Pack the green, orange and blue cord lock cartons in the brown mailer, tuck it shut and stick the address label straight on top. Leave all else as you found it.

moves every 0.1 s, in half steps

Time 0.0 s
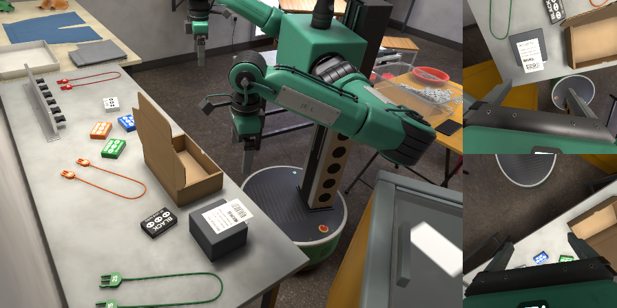C538 R476616529499600500520500402110e477573622 L510627410499600500480500598110e598602401

R503498503 L503498503
R503494503 L503494503
R502484501e500488497 L500484503e497484500
R500470503e500474497 L500468503e497468500
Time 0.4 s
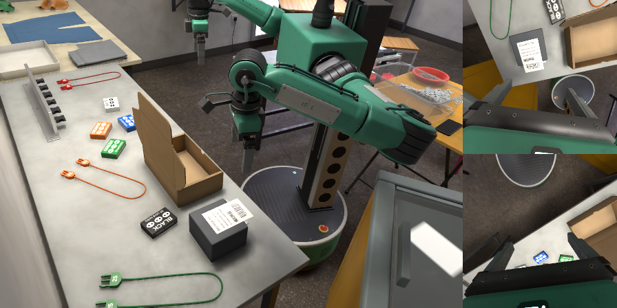C538 R476613529499600500520500402110e477572621 L510625410499600500480500598110e598601401

R502458504e500462497 L502456504e497456500
R502448504e500458497 L503446503e497454500
R503448503e501456496 L502446501e494452500
R503456503e498460496 L502456501e497456500
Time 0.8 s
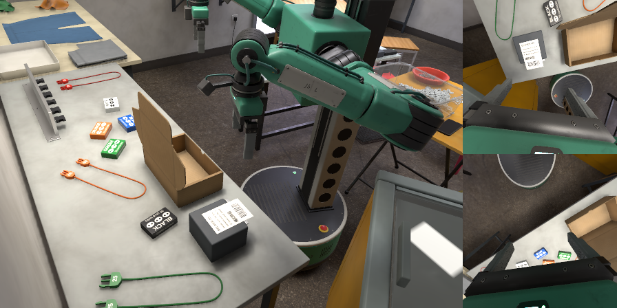C538 R476603529499600500520500402110e477563621 L510615410499600500480500598110e598592401

R502458501e498460496 L503456503e497456500
R502456501e498460496 L503454503e497454500
R503456503e500460497 L502454504e497454500
R502456504e500462497 L502456504e497456500
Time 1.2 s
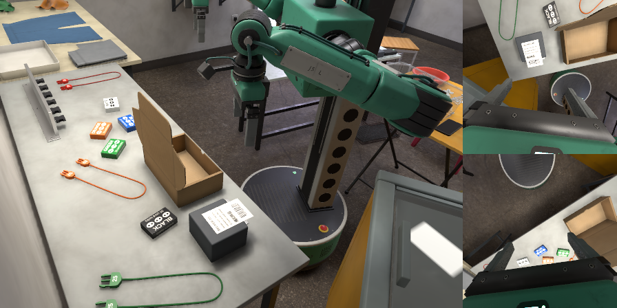C538 R476596529499600500520500402110e477554621 L510607410499600500480500598110e598583401

R502460504e498464499 L500460503e497458500
R502460504e498462496 L502460501e497458500
R502460501e498460496 L502458501e497456500
R502456501e498458496 L503454503e497456500
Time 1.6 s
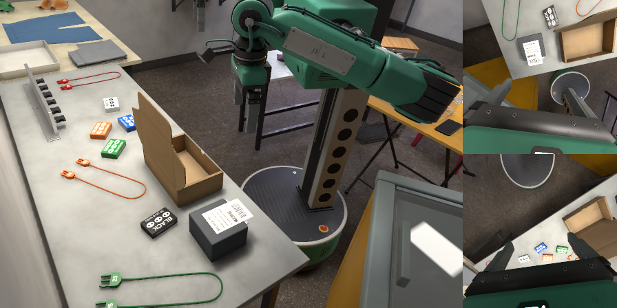C538 R476586529499600500520500402110e477546621 L510598410499600500480500598110e598574401

R503458503e497460497 L503458503e498456499
R502466504e496462499 L503466503e500458500
R502480504 L502480504e500470500
hold
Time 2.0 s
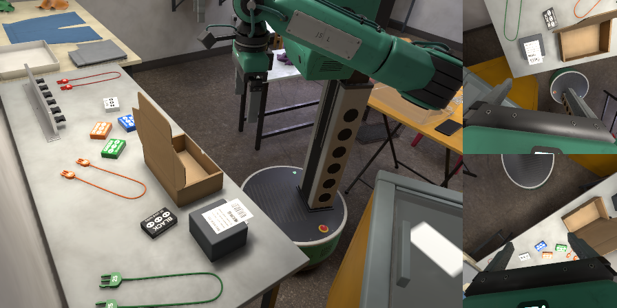C538 R476581529499600500520500402110e477538622 L510592410499600500480500598110e598567401

hold
hold
hold
R503496503
B500501503
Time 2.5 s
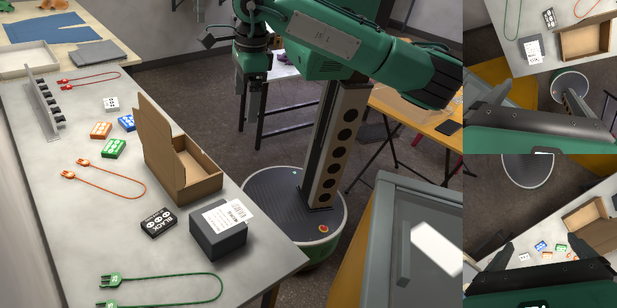C538 R476581529499600500520500402110e477538622 L510592410499600500480500598110e598567401

B501503514
B501507530
B502510547
B502513559
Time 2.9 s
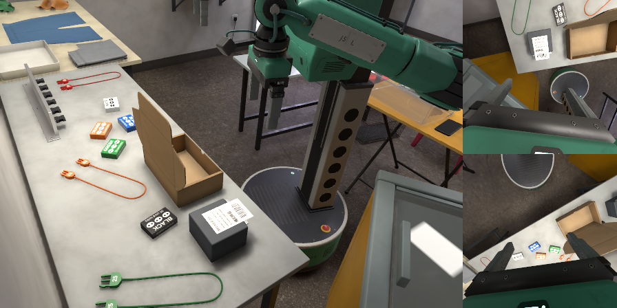C538 R479581517500600499528500404110e473538609 L522592402500600499473501596110e611567399

B502515567
B502516570
B502515569
L500494506 B502514562
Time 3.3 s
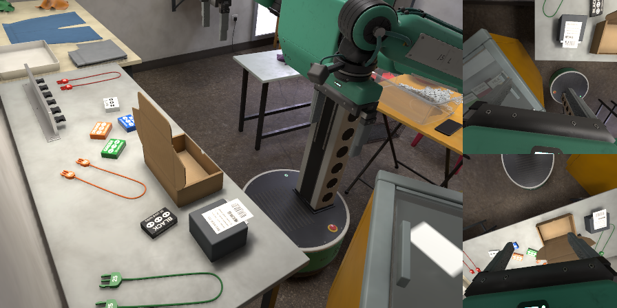C538 R491581488499600500546500411110e467538578 L557592383499600500454500589110e644567399

B501512551
B501508537
B501504521
hold
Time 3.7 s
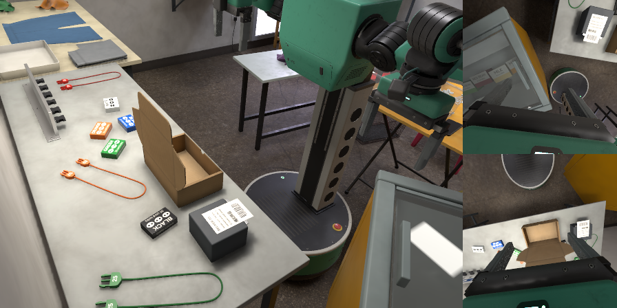C538 R501581473499600500556500417110e466538560 L578592376499600500445500583110e663567402

hold
hold
hold
hold
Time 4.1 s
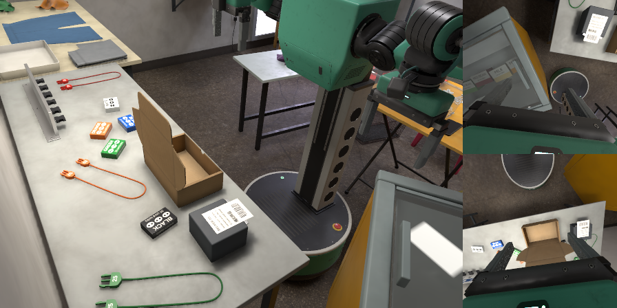C538 R500581473500600500556500417110e466538559 L577592377500600499445500583110e663567402

hold
hold
hold
hold
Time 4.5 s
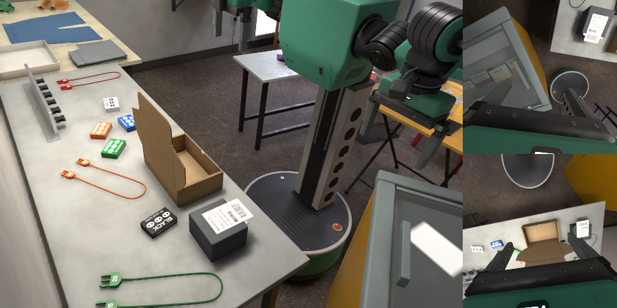C538 R501581473499600500556500417110e466538559 L578592377499600499444500583110e663567402

hold
hold
R503500503498500499500
R508502499497502495500
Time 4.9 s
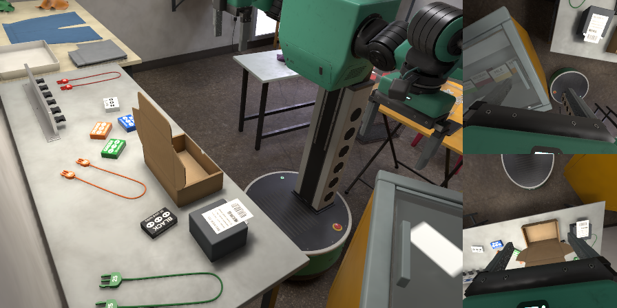C538 R501581473499600500556500417110e466538560 L578592377499600499445500583110e663567402

R512504495495506488500e496508499
R519508490493510481500e494510500
R527510486492512475500e492516501
R534510481490516468500e489522501
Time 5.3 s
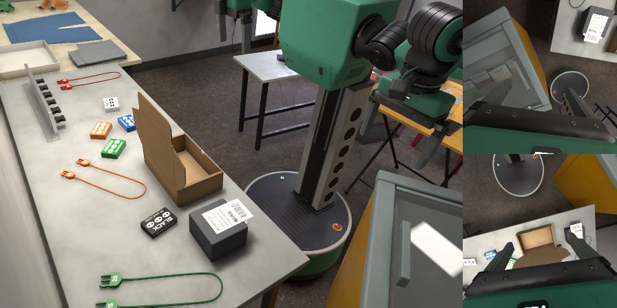C538 R504582471510599495551491415110e465540560 L577592377499600499445500583110e663567402

R539506475488520461500e486526504
R540502471488524456500e484528510
R542494465487530450500e484532507
R540486458488536443500e481536510
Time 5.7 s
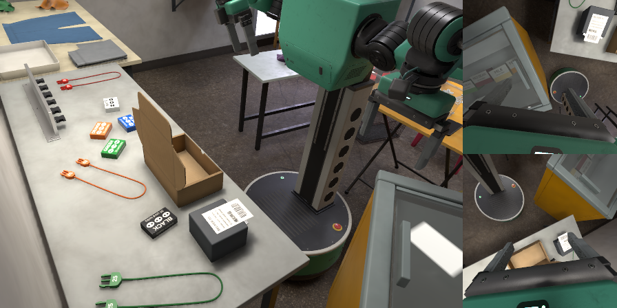C538 R513583464540590482528470409110e462545562 L577592377499600499445500583110e663567402

R536478454487540437500e480540512
R524468450491546433500e480544515
R511460444494552427500e480546515
R490452437497556422500e480548517
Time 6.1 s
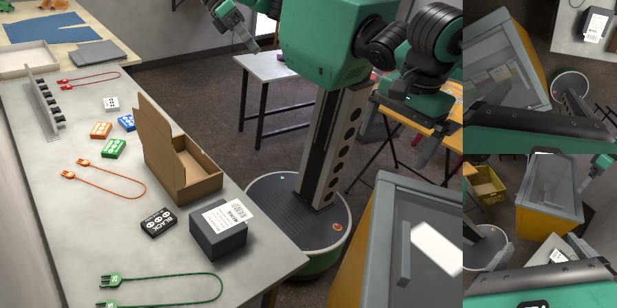C538 R518579454565567463488461409110e458553565 L578592377499600499445500583110e663567402

R466450435500560419500e480552517
R439454433504564414500e480556520
R411464435506568411500e481558523
R381478439510572410500e483556527
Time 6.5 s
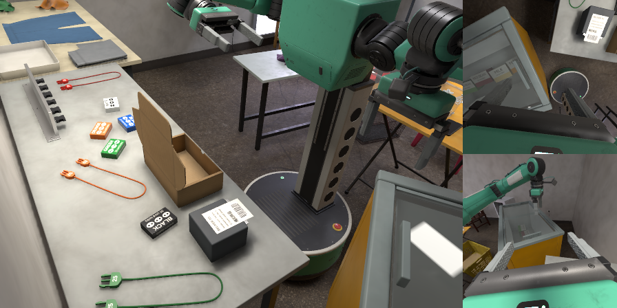C538 R507569438567521429428493431110e454563570 L578592377499600499445500583110e663567402

R356500450515574408500e485556524
R336526462519576406500e487560525
R322554479522578406500e488560527
R313582499523578407500e491554526
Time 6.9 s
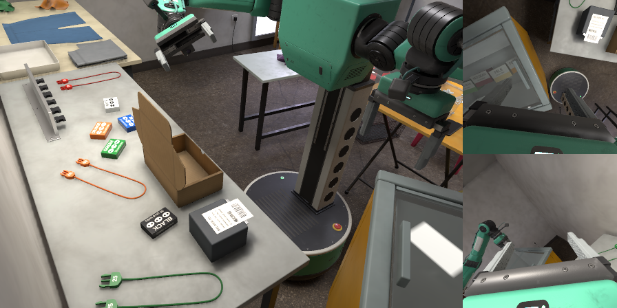C538 R479571430533501405416547471110e451574576 L578592377499600499445500583110e663567402

R310608524523580407500e492556528
R312632546526582407500e494552529
R323642571527582408500e496546533
R338650594526582410500e498546530
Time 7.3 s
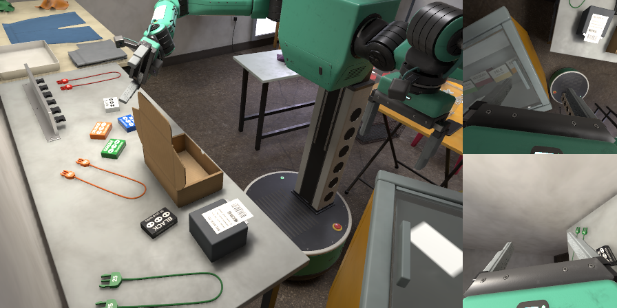C538 R435599437474519405473593526110e450585583 L578592377499600499445500583110e663567402

R357646615526582412500e499536533
R381638630525580414500e500530531
R408626634523574417500e500528528
R436600626519568425500e502524525
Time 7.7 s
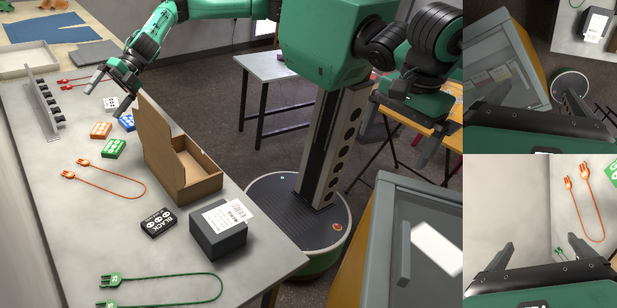C538 R412625458452553431540584537110e450592590 L578592377499600499445500583110e663567402

R461586618517562430500
R481570610516554435500
R496558598515546439500
R506544586512540445500
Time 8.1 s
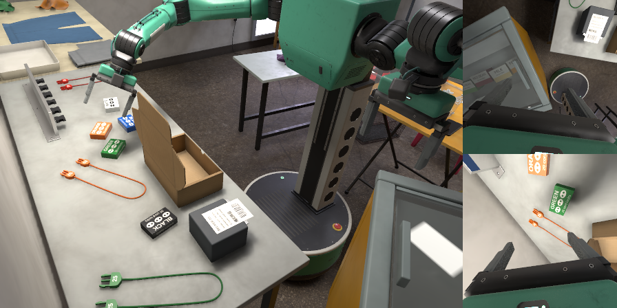C538 R404644484466585460589543514110e450595596 L578592377499600499444500583110e663567402

R514532574510534451500
R517524564509528458500
R518518554508522465500
R518510541506518471500
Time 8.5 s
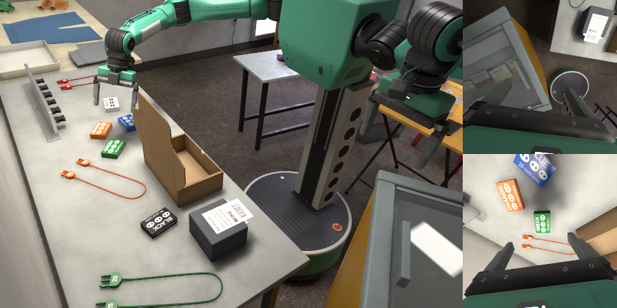C538 R407650497487595471599512495110e450597600 L577592377499600499445500583110e663567402

R514506530504512477500
R509502521503508484500
R505500512502504491500
hold
